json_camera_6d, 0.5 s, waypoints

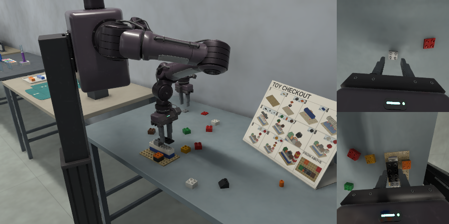R -10 109 1259, 7 93 37, -72 30 -62, 31. L 96 -51 1746, 7 93 37, 60 25 -76, 44. Base. Camera 658, -7 -93 -37
{"right": {"position": [-0.010, 0.109, 1.259], "rotation": [0.687, 0.226, -0.690, -0.723, 0.301, -0.621], "gripper": 0.031}, "left": {"position": [0.096, -0.051, 1.746], "rotation": [0.795, -0.273, 0.543, 0.603, 0.255, -0.756], "gripper": 0.044}, "base": [0.000, 0.000, 0.000]}

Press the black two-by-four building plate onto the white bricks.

{"right": {"position": [-0.010, 0.111, 1.259], "rotation": [0.687, 0.227, -0.690, -0.724, 0.302, -0.621], "gripper": 0.021}, "left": {"position": [0.095, -0.051, 1.746], "rotation": [0.794, -0.273, 0.543, 0.604, 0.254, -0.756], "gripper": 0.044}, "base": [0.000, 0.000, 0.000]}
